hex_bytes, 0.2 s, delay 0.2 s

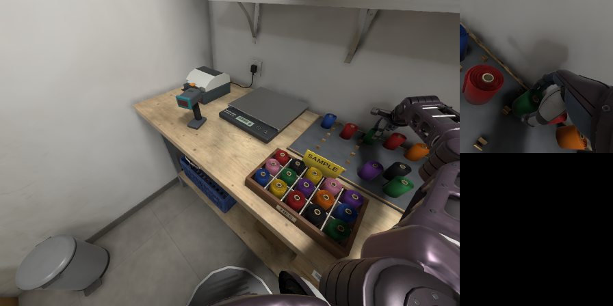R 591 399 483, 6 100 7, 63 -9 77, 54, tips 13 6 104, 20 73 105, 5 73 106, -8 33 56, -18 33 50. Base. Camera 459, 0 73 68, 100 0 0

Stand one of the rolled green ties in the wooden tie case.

80080080080080080084080181A8018007D18008007CF803800800800800800800800800800
